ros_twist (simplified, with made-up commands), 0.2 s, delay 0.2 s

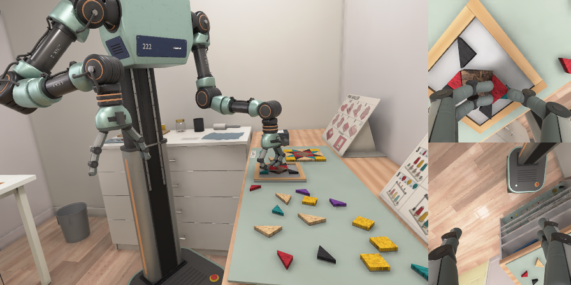R 285 -318 212, 0 0 -100, 0 100 0, 126, tips 0 -75 146, 12 74 147, -12 74 147. L 429 225 42, -1 0 -100, -26 -96 1, 20, tips 0 20 130, 12 -17 131, -12 -17 131. Base. Camera 888 -605 390, -66 72 -24, 75 66 -8

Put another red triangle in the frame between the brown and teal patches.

right_twist: {linear: {x: 0.000, y: 0.000, z: 0.000}, angular: {x: 0.00, y: 0.00, z: 0.00}}
right_gripper: {position: 0.126}
right_thumb: {thumb_x: 0.000, thumb_y: 0.000, thumb_z: 0.000}
right_index: {index_x: 0.000, index_y: 0.000, index_z: 0.000}
right_middle: {middle_x: 0.000, middle_y: 0.000, middle_z: 0.000}
left_twist: {linear: {x: 0.000, y: 0.000, z: 0.000}, angular: {x: 0.00, y: 0.00, z: 0.00}}
left_gripper: {position: 0.005}
left_thumb: {thumb_x: 0.000, thumb_y: 0.000, thumb_z: 0.000}
left_index: {index_x: 0.000, index_y: 0.000, index_z: 0.000}
left_middle: {middle_x: 0.000, middle_y: 0.000, middle_z: 0.000}
cmd_vel: {linear: {x: 0.000, y: 0.000}, angular: {z: 0.00}}
